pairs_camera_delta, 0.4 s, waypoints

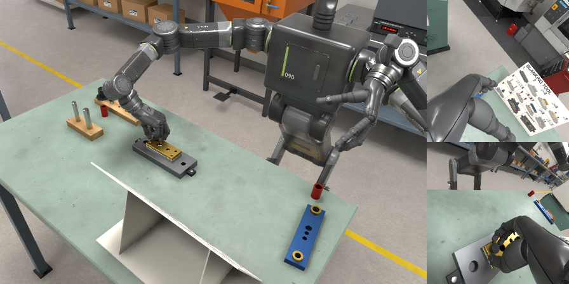R -203 -20 1195, -4 78 62, 100 7 -2, 24, tips 15 27 125, 24 66 126, 6 66 125, -10 40 66, -22 39 59. L 270 -46 783, -90 36 24, -23 -87 43, 96, tips 15 12 123, 21 -106 124, 4 -106 125, -13 -107 122, -28 -104 102. Base. Camera 816, 5 -77 -63

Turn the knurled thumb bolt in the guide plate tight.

R: position x=-1 y=+0 z=+1 rotation rx=+0.7 ry=-5.0 rz=-3.3 grip=+1 thumb thumb_x=+0 thumb_y=-1 thumb_z=+0 index index_x=+0 index_y=+0 index_z=+0 middle middle_x=+0 middle_y=+0 middle_z=+0 ring ring_x=+0 ring_y=+0 ring_z=+0 little little_x=+1 little_y=+0 little_z=-1 | L: position x=+0 y=+0 z=+0 rotation rx=+0.0 ry=+0.0 rz=+0.1 | base forward=+0 left=+0 turn_left=+0.0
